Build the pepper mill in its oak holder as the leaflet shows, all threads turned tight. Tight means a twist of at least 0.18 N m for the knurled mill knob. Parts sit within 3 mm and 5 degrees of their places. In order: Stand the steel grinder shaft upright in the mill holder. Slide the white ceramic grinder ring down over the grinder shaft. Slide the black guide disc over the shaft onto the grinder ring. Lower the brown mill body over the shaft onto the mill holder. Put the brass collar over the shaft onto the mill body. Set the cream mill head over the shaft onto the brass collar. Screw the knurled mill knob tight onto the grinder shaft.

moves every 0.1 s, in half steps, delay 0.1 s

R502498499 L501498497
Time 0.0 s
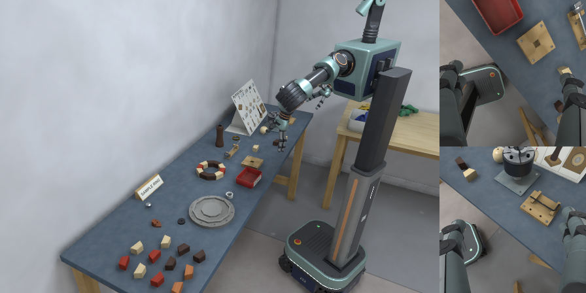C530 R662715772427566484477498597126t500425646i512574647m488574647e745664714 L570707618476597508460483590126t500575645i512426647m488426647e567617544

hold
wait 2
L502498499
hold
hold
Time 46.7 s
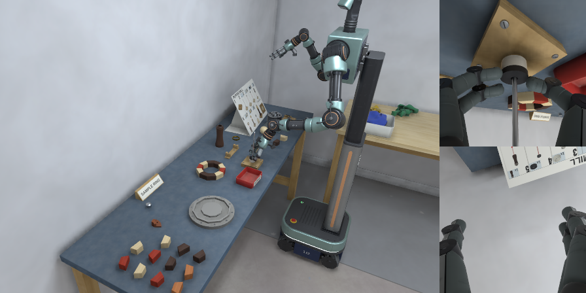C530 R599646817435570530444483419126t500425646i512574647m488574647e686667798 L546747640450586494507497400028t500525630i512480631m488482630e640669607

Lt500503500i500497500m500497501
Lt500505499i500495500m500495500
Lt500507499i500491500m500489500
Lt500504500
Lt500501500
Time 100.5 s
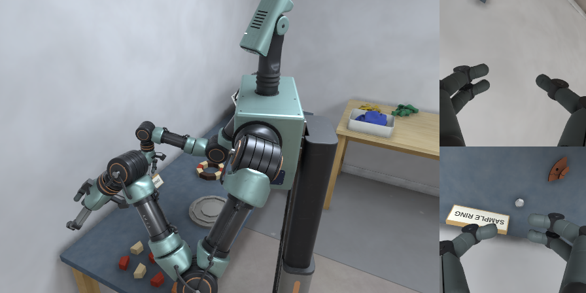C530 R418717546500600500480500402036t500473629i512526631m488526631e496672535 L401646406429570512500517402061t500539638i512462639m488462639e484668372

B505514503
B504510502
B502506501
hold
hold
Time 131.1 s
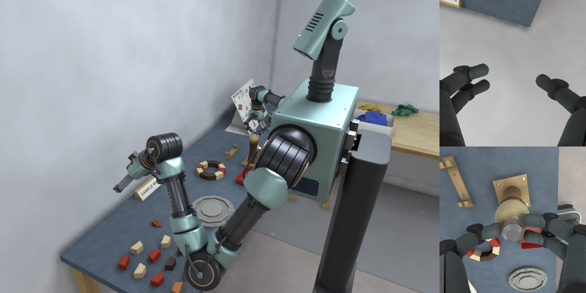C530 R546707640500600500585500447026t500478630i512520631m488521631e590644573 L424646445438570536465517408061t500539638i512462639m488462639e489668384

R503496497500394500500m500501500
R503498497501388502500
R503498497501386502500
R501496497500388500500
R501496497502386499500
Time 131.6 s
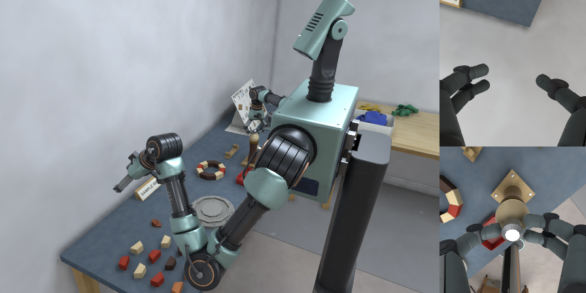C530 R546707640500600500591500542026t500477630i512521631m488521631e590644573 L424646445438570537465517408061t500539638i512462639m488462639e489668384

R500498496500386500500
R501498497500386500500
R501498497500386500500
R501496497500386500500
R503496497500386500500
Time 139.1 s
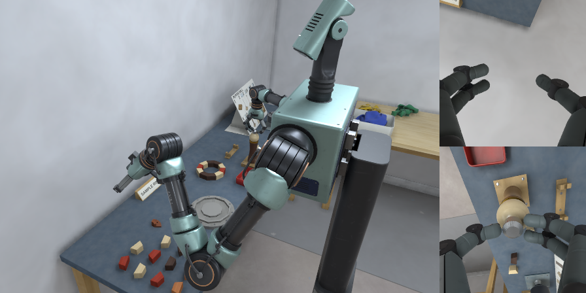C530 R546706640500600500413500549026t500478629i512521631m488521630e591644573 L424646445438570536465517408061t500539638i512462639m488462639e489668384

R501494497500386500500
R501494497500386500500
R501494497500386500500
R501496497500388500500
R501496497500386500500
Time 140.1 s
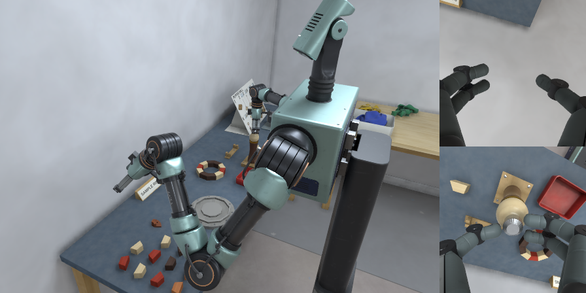C530 R546704640500600500506500400026t500478629i512521631m488521630e591643573 L424646445438570536465517408061t500539638i512462639m488462639e489668384

R501498497500436500500i500495500
R501496497500468500500t500498500i500495500m500495500
Rt500498500i500499500m500499500
Rt500504498i500496498m500496498
Rt500512494i500492495m500493496
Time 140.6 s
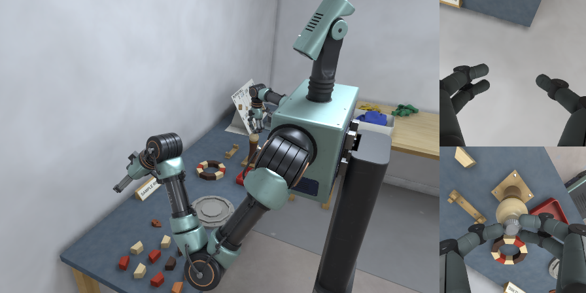C530 R546704640500600500544500410019t500480629i512515631m488516631e591643573 L424646445438570536465517408061t500539638i512462639m488462639e489668384

R501498497500514500500t500516491i500488493m500488493
R501498497500540500500
R500498496500568500500t500517491i500485492m500485492
R501498497500590500500
R501498497500604500500
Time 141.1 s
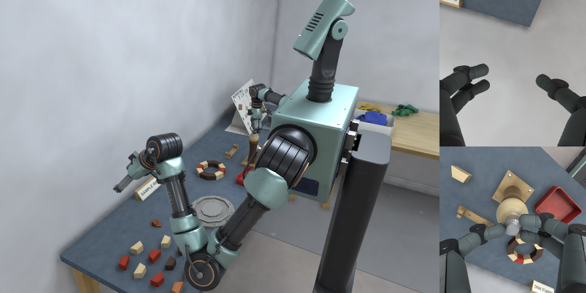C530 R546704640500600500509500400017t500482629i512516631m488516631e591643573 L424646445438570536465517408061t500539638i512462639m488462639e489668384

R503498497500610500500
R503498497500608500500
R501498497500606500500
R501498497500608500500
R501498497500608500500
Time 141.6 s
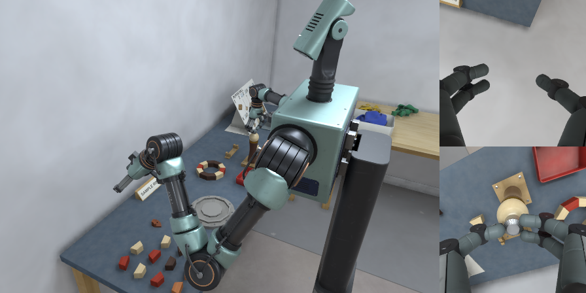C530 R546704640500600500420500439017t500482629i512516631m488517631e591643573 L424646445438570536465517408061t500539638i512462639m488462639e489668384

R501498497500606500500
R501498497500606500500
R501498497500608500500
R501498497502610499500
R503498497502608499500
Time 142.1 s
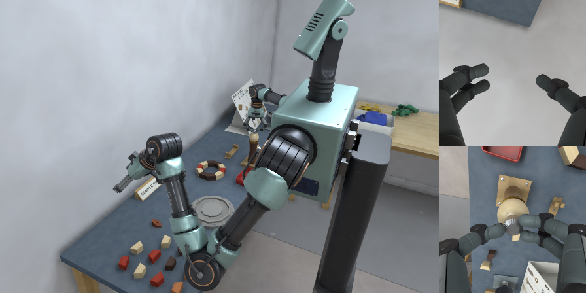C530 R546704640500600500406500534017t500482629i512516631m488517631e590643573 L424646445438570537465517408061t500539638i512462639m488462639e489668384

R503498497501608502500
R501498497501606502500
R502498499500608500500
R501498497500608500500
R501498497500608500500
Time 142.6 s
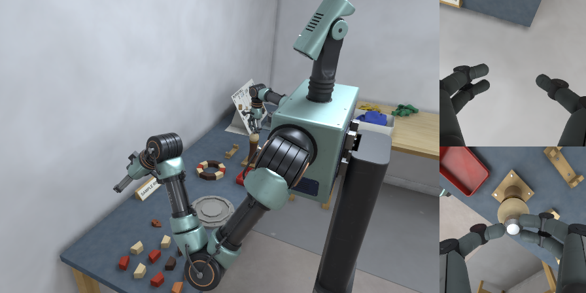C530 R546704640500600500479500598017t500482629i512516631m488517631e591643573 L424646445438570536465517408061t500539638i512462639m488462639e489668384

R501498497500600500500
R503498497500586500500
R503498497502572499500
R502498499502568499500
R501498497500564500500
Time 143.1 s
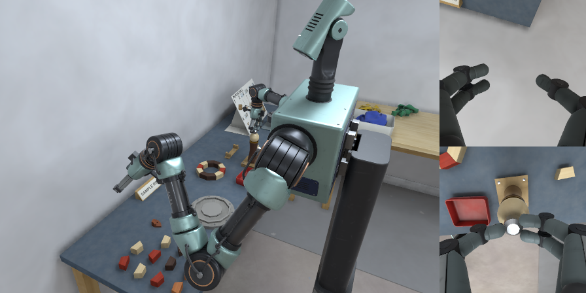C530 R546704640500600500557500582017t500482629i512516631m488517631e591643573 L424646445438570536465517408061t500539638i512462639m488462639e489668384

R501498497500552500500
R503498497500546500500
R503498497500544500500
R501498497500536500500
R501498497500526500500
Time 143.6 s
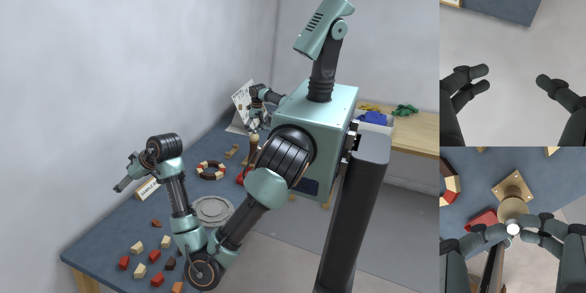C530 R546704640500600500587500549017t500482629i512516631m488517631e591643573 L424646445438570536465517408061t500539638i512462639m488462639e489668384

R501498497500518500500
R501498497500496500500
hold
hold
hold
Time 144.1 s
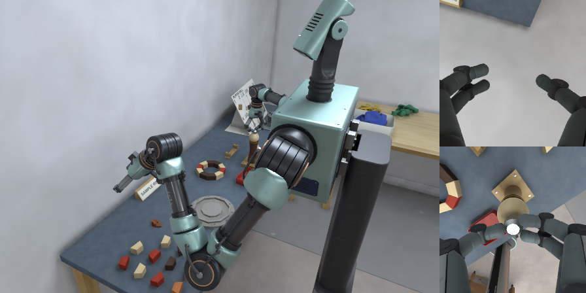C530 R546704640500600499590500544017t500482629i512516631m488517631e590643573 L424646445438570536465517408061t500539638i512462639m488462639e489668384

hold
R503498497500514500500t500514492i500486492m500486492
R501498497500526500500i500487492
R501498497500530500500i500486492
R501498497500530500500t500516491i500485491m500484491
R503498497502530499500
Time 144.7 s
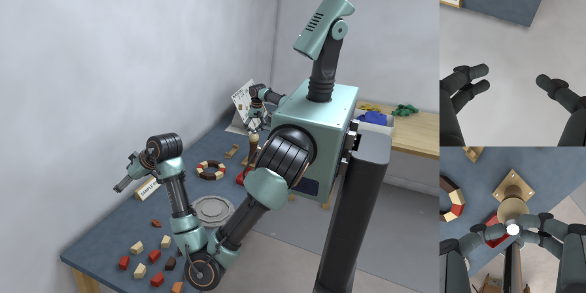C530 R546704640500600499596500528017t500482629i512515631m488517631e590643574 L424646445438570536465517408061t500539638i512462639m488462639e489668384

R503498497502528499500
R503498497500518500500
R501498497500508500500
hold
hold
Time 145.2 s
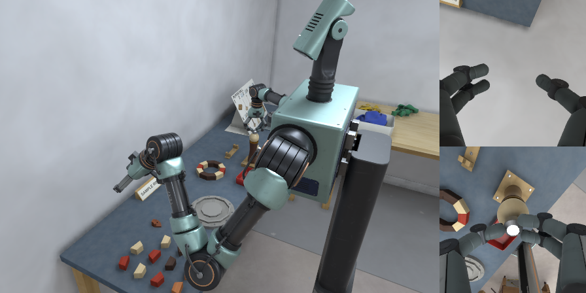C530 R546704640500600500599500513017t500482629i512514631m488517631e591643574 L424646445438570536465517408061t500539638i512462639m488462639e489668384

Rt500512493i500490493m500487493
R503500497t500504498i500496498m500495498
Rt500499500i500501500m500501500
Rt500498500i500502500m500502500
Rt500496500i500504500m500504500
Rt500495500i500505500m500505500
Rt500492501i500511500m500508500
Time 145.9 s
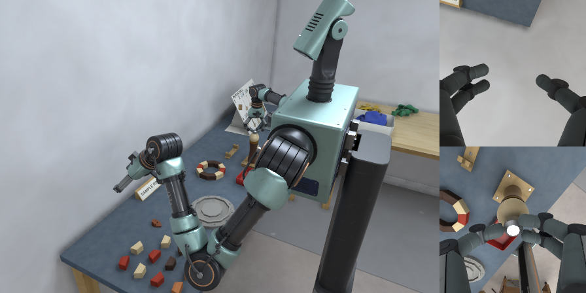C530 R546705640500600500599500512020t500480629i512515631m488519631e591643573 L424646445438570536465517408061t500539638i512462639m488462639e489668384

Rm500506499
R501496497t500496500
Ri500503499
hold
R500480496
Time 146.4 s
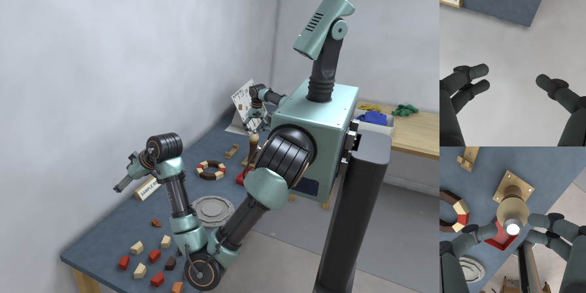C530 R546705640500600500599500512036t500473629i512526631m488526631e591643573 L424646445438570536465517408061t500539638i512462639m488462639e489668384

R499454494503500501500
R486446480510500502500
R468456459520500506500
R457464443527500507500
R451472435528500509500
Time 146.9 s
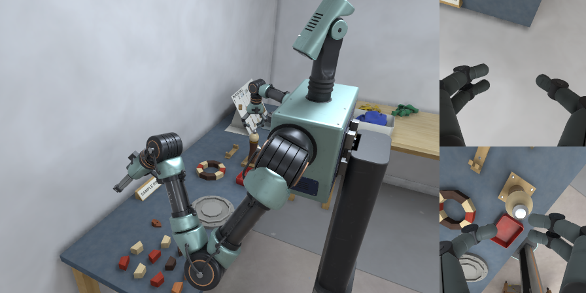C530 R542696636498600508599501512037t500472629i512526630m488526631e599642574 L424646445438570536465517408061t500539638i512462639m488462639e489668384

R446476434529500511500
R448478438529500511500
R456482445526500510500
R465484457521500508500
R479488472513500505500
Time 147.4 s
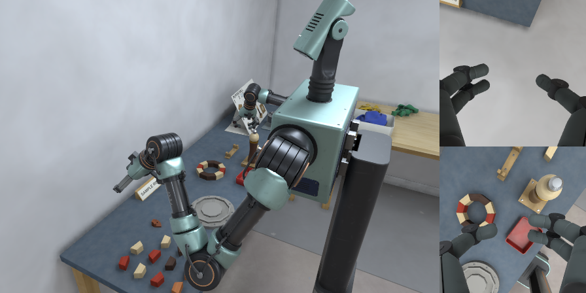C530 R529690621490593534599506513037t500472629i512526630m488526631e607645569 L424646445438570536465517408061t500539638i512462639m488462639e489668384

R492494486
hold
R502498499500500500500
hold
hold
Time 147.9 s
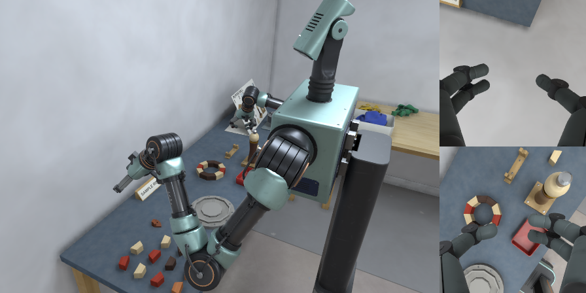C530 R525688618488591540599507513037t500472629i512526630m488526631e606648567 L424646445438570537465517408061t500539638i512462639m488462639e489668384

hold
hold
hold
hold
hold
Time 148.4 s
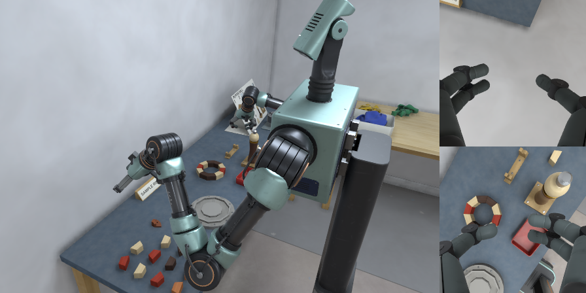C530 R525688618488591540599507513037t500472629i512526630m488526631e606648567 L424646445438570537465517408061t500539638i512462639m488462639e489668384

hold
hold
hold
hold
hold
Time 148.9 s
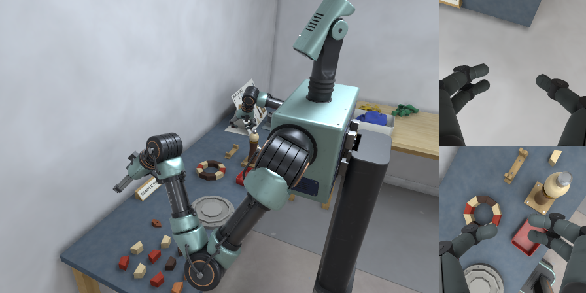C530 R525688618488591540599507513037t500472629i512526630m488526631e606648567 L424646445438570536465517408061t500539638i512462639m488462639e489668384

done
